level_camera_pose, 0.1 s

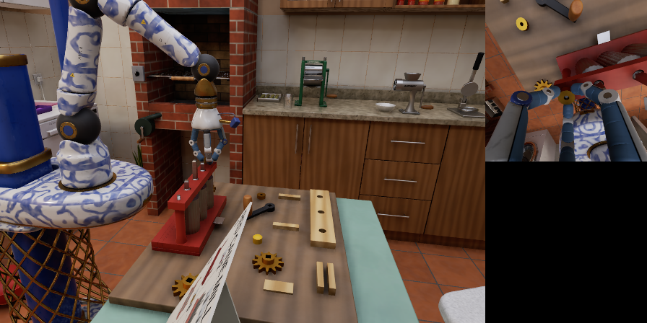R -96 322 891, 1 100 1, -84 1 -54, 24, tips 0 -19 146, 20 6 146, -16 14 146. Base. Camera 496, 0 35 94, 100 -1 0
R476580473501600501416501446024t500500500i500500500m500500500 B500500500

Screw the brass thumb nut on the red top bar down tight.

R477577473501600501422501438028t500497500i502503500m497502500
